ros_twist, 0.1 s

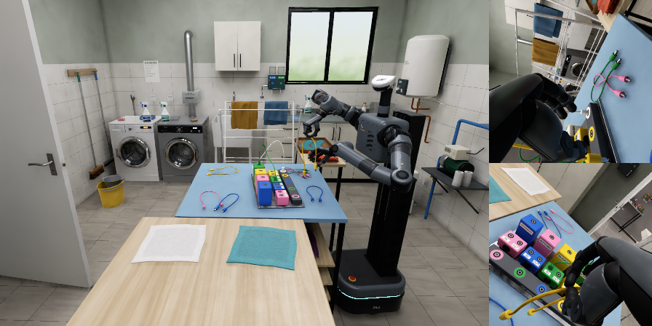R 490 46 318, 1 1 -100, 100 5 1, 0, tips 16 38 109, 24 50 110, 6 45 63, -14 43 56. L 439 16 153, 63 -16 -76, -6 96 -26, 44, tips 16 -16 124, 26 -77 125, 6 -78 125, -15 -78 121. Base. Camera 991 1590 736, -8 -94 -34, -100 8 0

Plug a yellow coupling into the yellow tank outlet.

right_twist: {linear: {x: -0.007, y: 0.005, z: -0.099}, angular: {x: 0.00, y: 0.00, z: 0.00}}
right_gripper: {position: 0.000}
right_thumb: {thumb_x: 0.000, thumb_y: 0.000, thumb_z: 0.000}
right_index: {index_x: 0.000, index_y: 0.000, index_z: 0.000}
right_middle: {middle_x: 0.000, middle_y: 0.000, middle_z: 0.000}
right_ring: {ring_x: 0.000, ring_y: 0.000, ring_z: 0.000}
left_twist: {linear: {x: 0.000, y: 0.000, z: 0.000}, angular: {x: 0.00, y: 0.00, z: 0.00}}
left_gripper: {position: 0.044}
left_thumb: {thumb_x: 0.000, thumb_y: 0.000, thumb_z: 0.000}
left_index: {index_x: 0.000, index_y: 0.000, index_z: 0.000}
left_middle: {middle_x: 0.000, middle_y: 0.000, middle_z: 0.000}
left_ring: {ring_x: 0.000, ring_y: 0.000, ring_z: 0.000}
cmd_vel: {linear: {x: 0.000, y: 0.000}, angular: {z: 0.00}}
